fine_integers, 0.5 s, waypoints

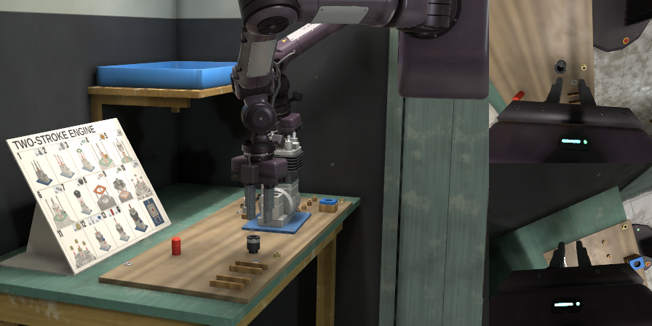R 515 -399 135, -9 -28 -95, -95 31 0, 22. L 394 188 101, -1 -2 -100, -97 25 0, 31. Base. Camera -92 1596 475, 34 -92 -17, -94 -35 0
51512,-39947,13484,16949,-23355,2545,2201,39374,18825,10117,19066,-24709,182,3104,0,0,0

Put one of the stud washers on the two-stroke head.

51516,-39943,13486,16954,-23357,2534,2201,38802,22631,5649,18757,-25206,-12,3104,18,0,-1
